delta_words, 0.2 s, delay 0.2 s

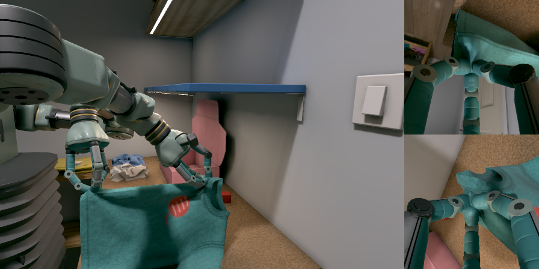R 9 215 599, 67 73 16, -71 69 -17, 2, tips 0 -10 143, 9 5 143, -7 4 143. L -240 215 531, 22 90 -38, 32 30 90, 2, tips 0 9 144, 8 -4 143, -8 -5 143. Base. Camera 385, 0 17 99, 100 -1 0

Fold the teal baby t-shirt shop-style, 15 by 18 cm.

R right 1 up 2 near 2 tipaway 0 open 6t500517490i479488485m520489485 L right 1 up 1 near 1 tipnear 1 open 7t500484490i478512483m521512483 B500500500
